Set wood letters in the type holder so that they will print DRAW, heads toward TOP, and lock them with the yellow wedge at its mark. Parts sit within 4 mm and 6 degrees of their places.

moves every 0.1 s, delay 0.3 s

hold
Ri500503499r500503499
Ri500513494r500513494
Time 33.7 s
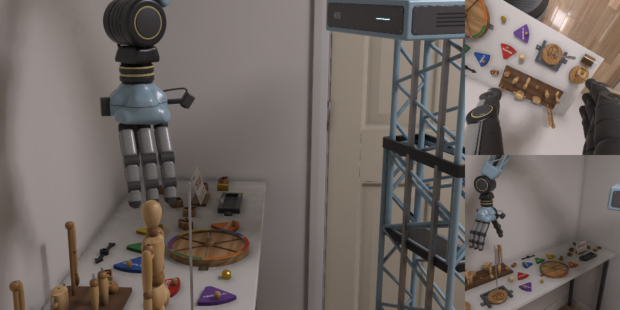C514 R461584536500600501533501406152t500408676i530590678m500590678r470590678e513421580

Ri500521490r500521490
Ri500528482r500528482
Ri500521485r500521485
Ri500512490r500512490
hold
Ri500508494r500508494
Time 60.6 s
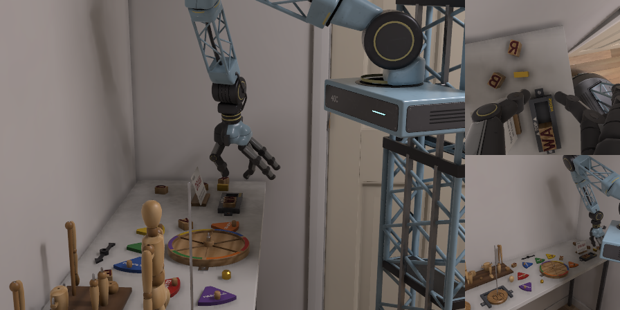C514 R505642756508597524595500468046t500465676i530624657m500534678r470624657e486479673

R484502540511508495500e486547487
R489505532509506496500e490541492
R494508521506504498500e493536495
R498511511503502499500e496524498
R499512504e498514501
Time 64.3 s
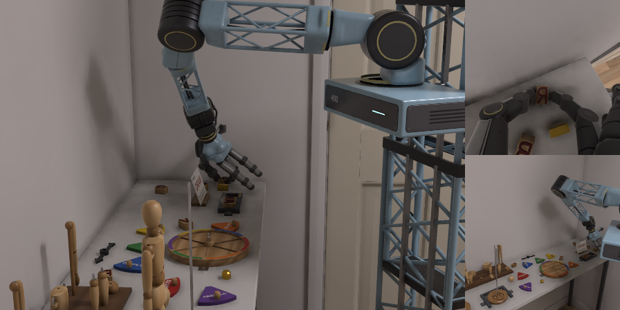C514 R495655783525587543587500450023t500475676i530624657m500522678r470625657e473522663

Rt500503499i500496503m500494498r500499501
Rt500505498i500493506m500490496r500495504
R500499500t500506498i500493506m500489496r500491507
R500495500t500508497i500492506m500489496r500491507
R501489499500499500500i500492506r500492506
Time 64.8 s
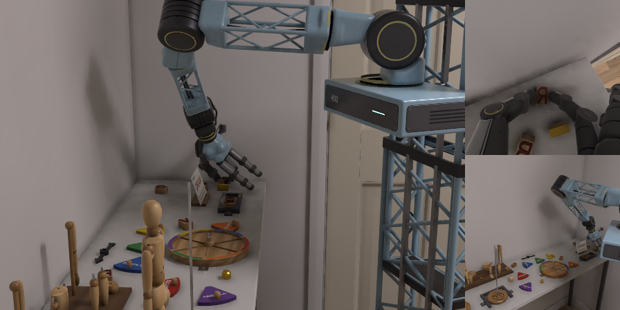C514 R495655783525587543587500450021t500476676i530623659m500520678r470623659e473522663

R505479495500494500500i500492506r500492505e502476495
R508471492500490500500t500507498i500492505r500492505e506457500
R508475492500489500500i500492505r500492505e510449510
R507486494500491500500i500492505r500492505e512456519
R506495494500492500500i500492505r500492505
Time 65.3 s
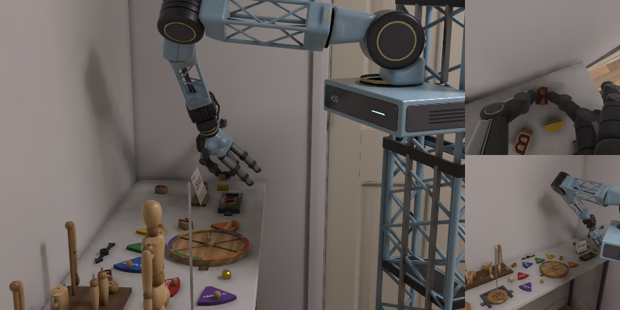C514 R495650782523587544588500453019t500477675i530613667m500520677r470612667e474516662

R506496494500492500500i500493504r500494503
R508496493499492499500
R507496494499492499500
R506496493500492500500i500498501r500497501
R505494495500492501500e536464549
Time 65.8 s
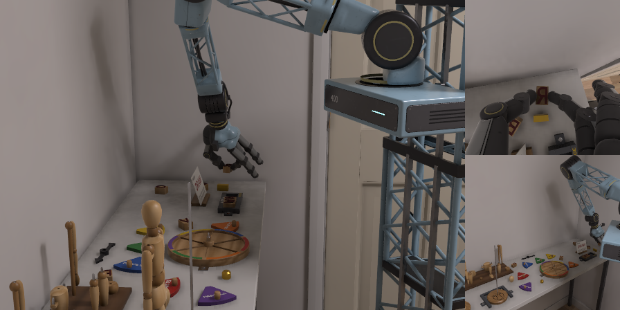C514 R499642778514586548596500471019t500477675i530600674m500520677r470599675e481492674

R506495494499490500500e534472542
R507498489499487500500e534478540
R509499489500485500500e534482539
R510499489500484501500e533486537
R509499489499484501500
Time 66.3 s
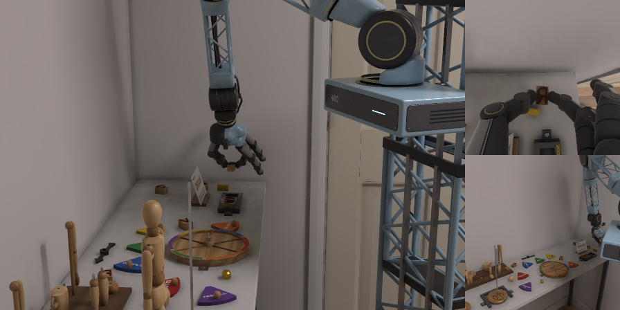C514 R502640775507587550599499489019t500477675i530598675m500520677r470596676e497473698

R512501486499481500500
R516501484500476500500
R518501482500473501500
R520503481499471501500
R521506481499470500500
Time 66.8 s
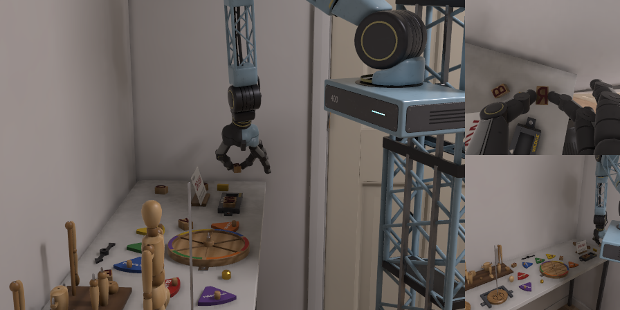C514 R507640768490587549598499521019t500477675i530598675m500520677r470596676e513466716

R519514487499474500500
R516523495499481500500
R511528500499489500500
R506527501500495500500
R502519500
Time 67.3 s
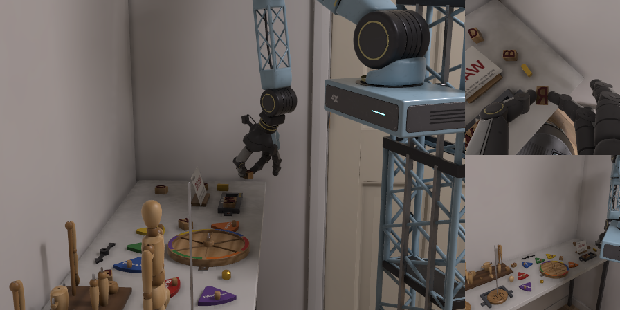C514 R516644759468587538576499565019t500477675i530598675m500520677r470596676e531467735

R501510500
R501504500
R501503500
hold
hold
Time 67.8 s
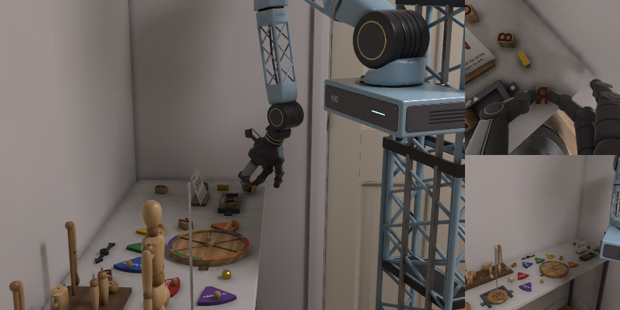C514 R518654760465586536571500571019t500477675i530598675m500520677r470596676e532479743

hold
R500501500t500504499m500493498r500499500
Rt500501500m500498500r500499500
Rt500499500m500501500r500501500
Rr500501500
Rt500499500
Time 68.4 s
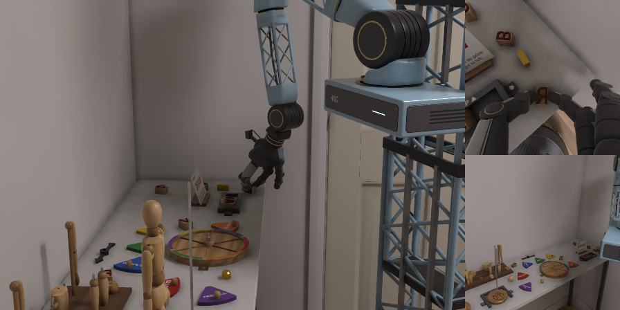C514 R518655760465587536571500571020t500477675i530598675m500520678r470595676e532480744

Rt500499500m500501500
Rt500496500m500504500
R500499500t500491500i500511494m500509500r500512494
R500495500t500490500i500516490m500511500r500517490
R500490500499501500500i500520487r500522486
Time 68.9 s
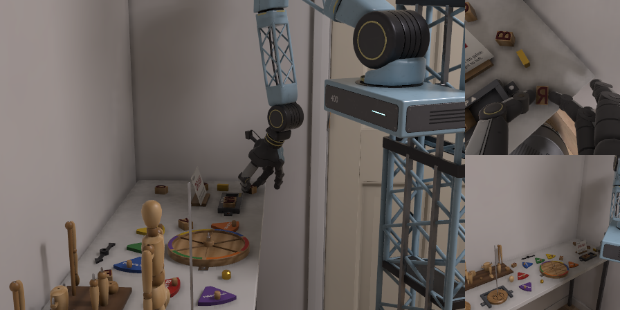C514 R518655760465587536571500571023t500475676i530598675m500522678r470596676e532480744

R500482499498506499500i500517488r500517487
R499477500497512498500i500512491r500512490e494471478
R497482500494523496500i500507494r500507494
R497491501490534494500
R496496501486542494500r500503498
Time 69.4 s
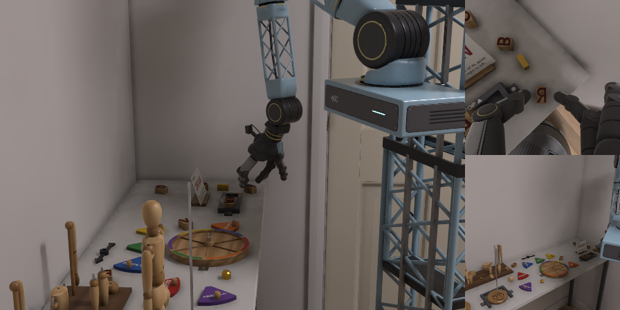C514 R518651760467587536573500568044t500466676i530617663m500533678r470617663e533475742

R496498501485545496500i500501499
R495499501484547499500
R496500502483548501500
R497499504484546504500
R498499503487543506500e496506501
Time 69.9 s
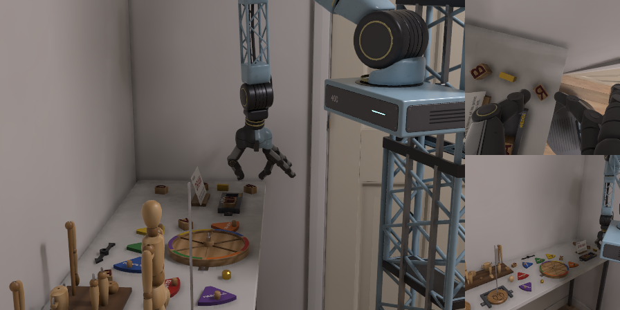C514 R518646760498596527600501503045t500465676i530624657m500533678r470625656e523464726

R499500503490533505500
R500501502493522504500
R500503501497512503500
R501504500
R501503500e504502506
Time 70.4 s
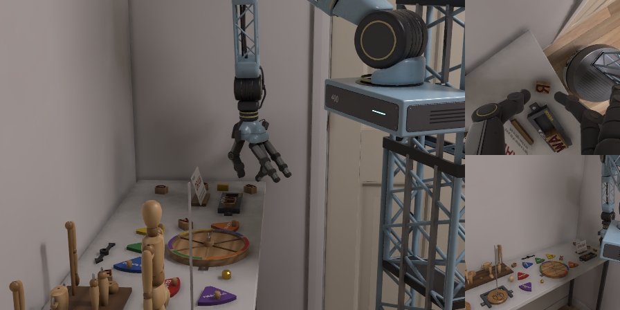C514 R516646761502600502576500435045t500465676i530624657m500533678r470625657e517466721

Re504501504
R500501500
hold
hold
R501502500
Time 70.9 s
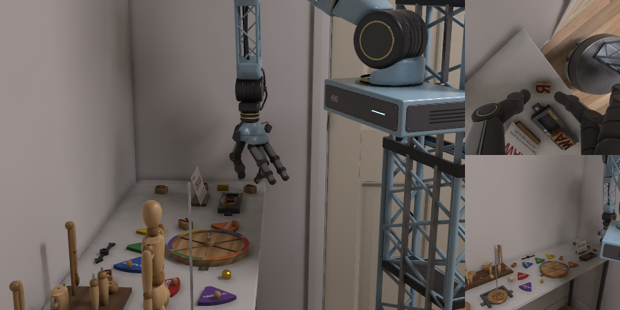C514 R516647761500600500571500429045t500465676i530624657m500533678r470625657e520467725

R501506500499501500500
R502512500
R502517500
R501514500
R500508500
R500503499
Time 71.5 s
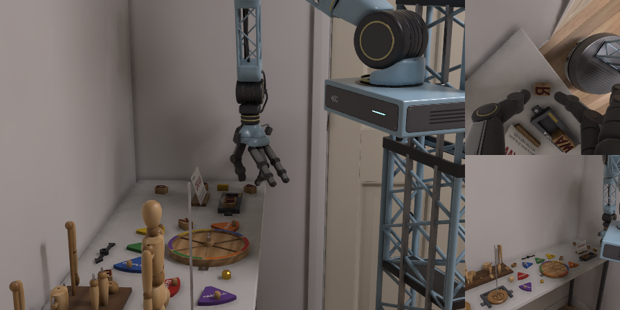C514 R517650761500600500570500429045t500465676i530624657m500533678r470625657e520470727

hold
R500500500
hold
hold
hold
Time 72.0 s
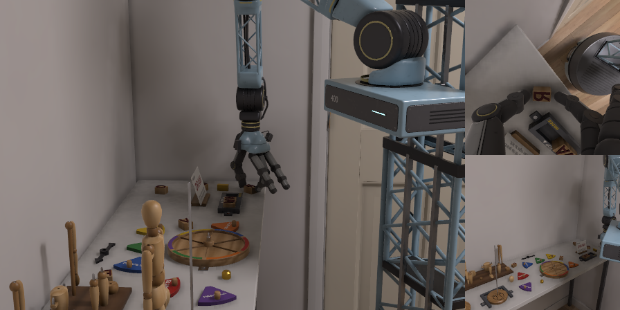C514 R517654761500600500570500429045t500465676i530624657m500533678r470625657e520473730

R501501500t500503500m500497500
Rt500505500m500495500
R500501500
Rt500505500m500495500
Rt500505500m500496500
Rt500501500m500499500
Rt500502499i500499501m500496499r500498502
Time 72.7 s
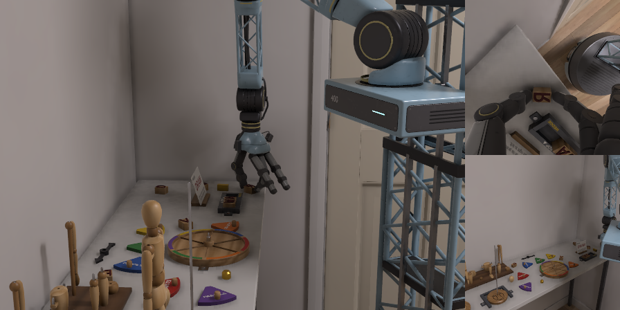C514 R517655761500600500570500429037t500469676i530624657m500529678r470625657e520474730

Rt500505498i500495504m500491497r500494505
R500495499t500507498i500493506m500488497r500493506
R499489497500499500500i500493506m500489497r500493506
R495477491500494500500t500507498i500492506m500489497r500492506
R490468483500487499500t500508498i500492506r500492506
R482470471499477498500i500492506r500492506
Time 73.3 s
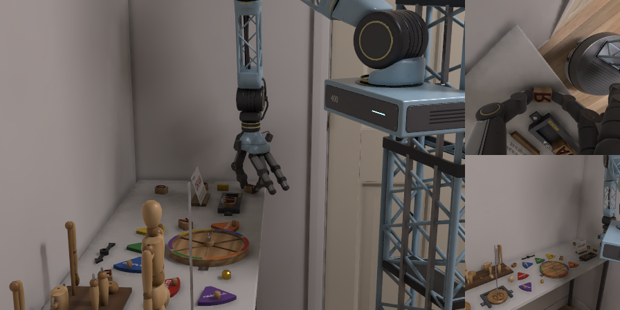C514 R517654761500600500570500429032t500471675i530621660m500526677r470620661e520473730

R477479460499470497500i500492505r500492505
R474490456499467497500i500492505r500492505
R475497457499468497500
R481504466499475497500t500507498i500494503r500494503
R487508478499484498500
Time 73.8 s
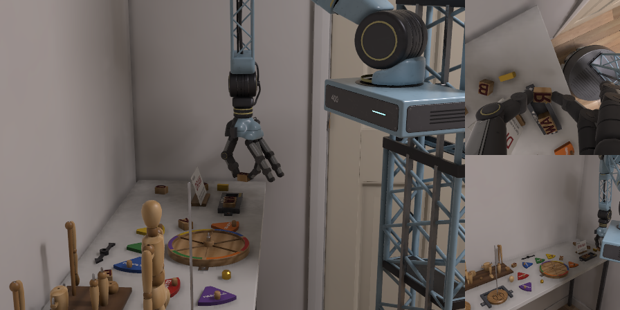C514 R512642752501600499586498449031t500472675i530611668m500526678r470611668e516461714

R493512490499492499500i500495502r500495502
R498514496i500495502r500495502
R500510499i500495502r500495502
R500504500500500501500
hold
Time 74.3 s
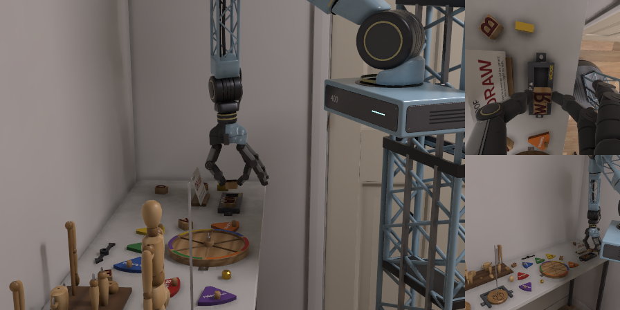C514 R502643734506600500599493492031t500472675i530600674m500526678r470600674e507463703

hold
R500501500
hold
hold
hold
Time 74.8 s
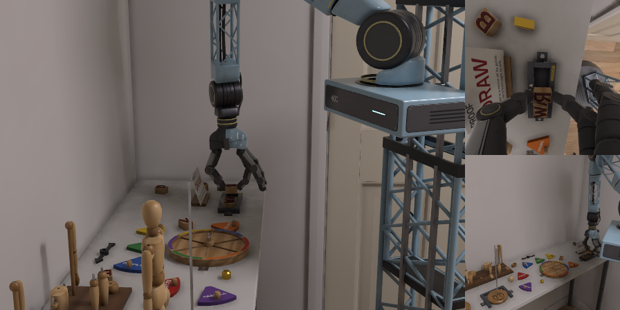C514 R502646734506600499600494493031t500472675i530596676m500526678r470596676e507465705

R500502500
R500505501500501500500
R500508501
R500509500
R499508500
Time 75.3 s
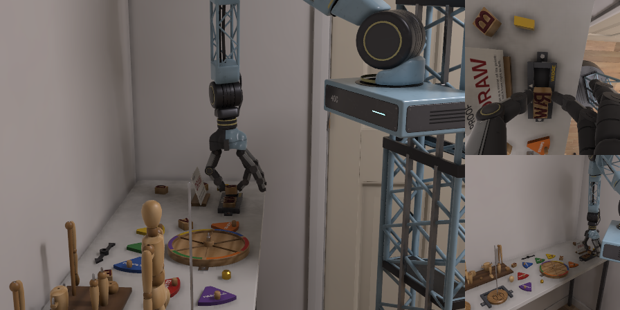C514 R502647734506600499600494492031t500472675i530596676m500526678r470596676e507465706

R499506500
R499504499
R499502498
R500501498500500501500
R501502498501500503500
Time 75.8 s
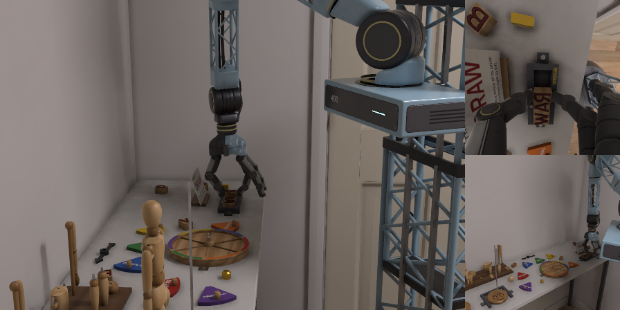C514 R501651734506600499599494492031t500472675i530596676m500526678r470596676e506469708

R502503499501500504500
R502502499500500504500
R501501499
hold
hold
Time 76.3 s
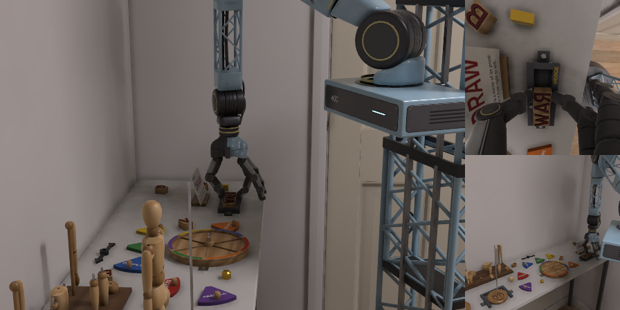C514 R501652733502600500600498492031t500472675i530596676m500526678r470596676e509469713

R500501500t500503499m500494498
Rt500499500m500499500
R501502500m500501500
Rt500499500
Rt500499500m500501500
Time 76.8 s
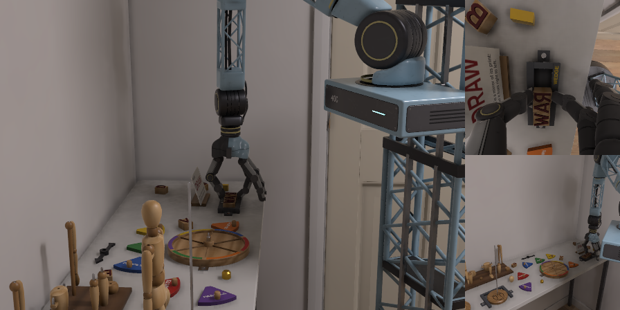C514 R501652733500600500600500492032t500471675i530596676m500526678r470596676e512469716

Rt500498500m500502500
Rt500495500m500505500
R500501500t500494500m500506500
R500498500m500506500
R500494500t500498500m500506501
R500487500i500510495m500502501r500510495
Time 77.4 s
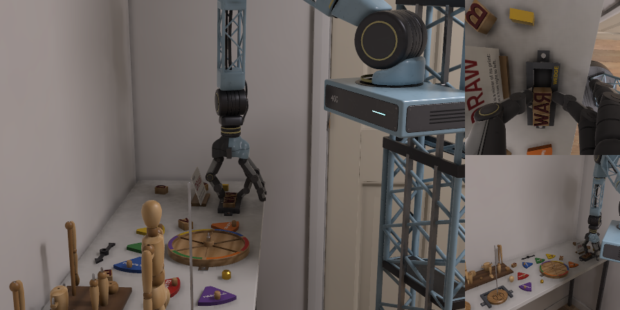C514 R502652733500600500600500492035t500470675i530596676m500528677r470596676e512469717

R500483500t500500501i500519489r500517491
R499485500i500520488m500499500r500517490
R500491499i500518488m500499500r500516489
R500496500i500512491r500513490
Ri500508494r500511492
